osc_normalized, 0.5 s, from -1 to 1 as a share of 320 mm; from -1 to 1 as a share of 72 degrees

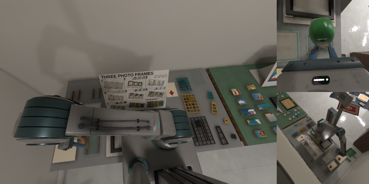R 74 456 82, -20 -47 -86, -96 -7 26, 35. Base. Head -6 62. Camera -12 144 796, 47 -5 -88, -10 -99 0

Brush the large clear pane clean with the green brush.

[0.075, -0.025, 0.046, -0.022, -0.002, -0.002, 0.55, 0.000, 0.000, 0.000, 0.000, 0.000]
